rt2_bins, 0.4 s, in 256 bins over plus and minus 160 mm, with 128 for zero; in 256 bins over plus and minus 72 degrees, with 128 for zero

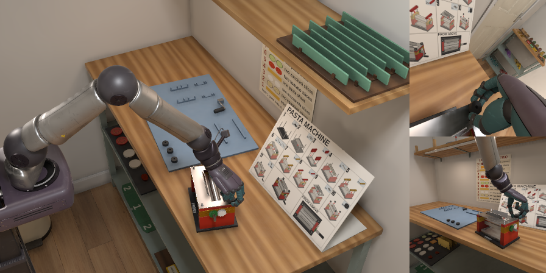R 596 -216 130, 0 0 -100, 44 -90 0, 17, tips 15 31 124, 24 63 125, 5 63 126, -10 42 56, -22 42 51. Base. Camera 64 -1122 1290, 33 68 -65, 89 -45 -1

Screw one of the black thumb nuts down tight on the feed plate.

0 128 127 129 128 128 97 253 130 143 120 126 118 124 128 120 123 128 128 128 128 128 128 128 128 128
